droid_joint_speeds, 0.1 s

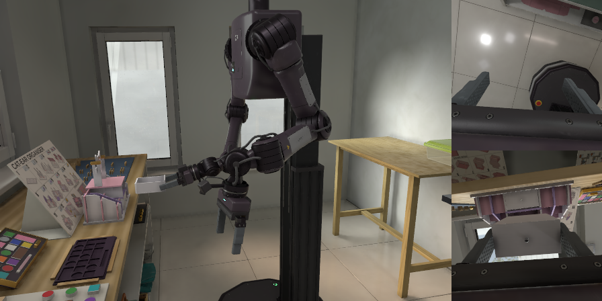R joints -5 29 -69 83 63 -5 -142, 416 -142 830, 97 1 -26, 0 100 4, 89. L joints -31 -8 42 116 -61 -68 30, 244 370 832, 17 3 -99, 17 -99 0, 110. Torso joints 851. Base. Camera 379 1151 1251, -17 -96 -22, -98 18 -3

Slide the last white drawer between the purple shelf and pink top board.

[0.16, 0.02, 0.09, -0.08, -0.21, -0.08, 0.05, 0.28, 0.00, 0.00, 0.01, 0.00, -0.01, 0.01, 0.00, 0.00, 0.000, 0.000, 0.000, 0.00]
